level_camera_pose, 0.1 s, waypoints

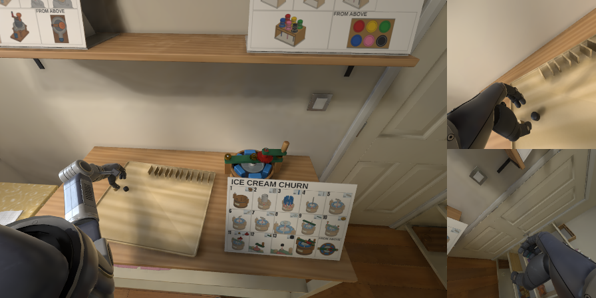R 472 318 116, 39 91 16, 52 -36 77, 41, tips 15 19 125, 21 75 126, 4 74 125, -12 74 122, -27 77 110. L -472 671 482, 0 100 0, 4 0 -100, 37, tips 15 -21 124, 23 -73 125, 7 -73 125, -10 -40 66, -21 -39 60. Base. Camera 1597, 0 69 72, 100 0 0
R618579279539591516552464577041t500500500i500500500m500500500r500500500l500500500 L382668371500600500504500400037t500500500i500500500m500500500r500500500l500500500 B500500500

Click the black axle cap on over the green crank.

R618580279539591516552464577040t500499500m499501500 L382670371500600500504500400037i501500500m500500501l500499500
